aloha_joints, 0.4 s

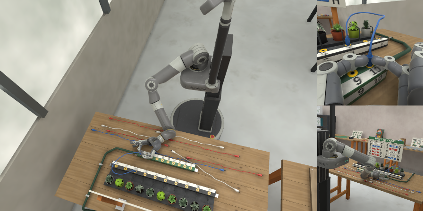R joints -30 108 49 88 8 -100 70, 369 657 58, 66 75 -5, 75 -66 0, 5, tips 0 -16 158, 30 103 173, 0 13 160, -30 94 176. Torso joints 906. Base. Camera -3 1033 1547, 19 -47 -86, -97 -23 -9
[-0.521, 1.880, 0.863, 1.535, 0.131, -1.742, 1.215, 0.03, 0.000, -0.016, 0.158, 0.030, 0.103, 0.173, 0.000, 0.013, 0.160, -0.030, 0.094, 0.176, 0.906, 0.000, 0.000, 0.000]

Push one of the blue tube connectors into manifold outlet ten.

[-0.529, 1.888, 0.858, 1.518, 0.133, -1.728, 1.218, 0.00, 0.000, -0.002, 0.149, 0.030, 0.108, 0.170, 0.000, -0.010, 0.145, -0.030, 0.094, 0.176, 0.905, 0.000, 0.000, 0.000]
